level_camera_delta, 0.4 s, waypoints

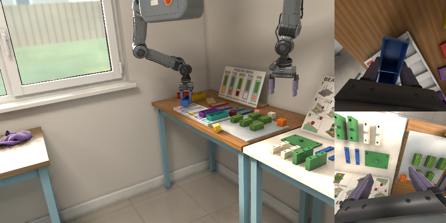R 510 358 1274, 0 100 0, -73 0 68, 94. L 88 528 1923, -4 100 3, 94 5 -33, 51. Base. Camera 1400, -3 30 95, 100 9 0

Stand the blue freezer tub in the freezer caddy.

R500500500 L537502448498562502495 B500500500
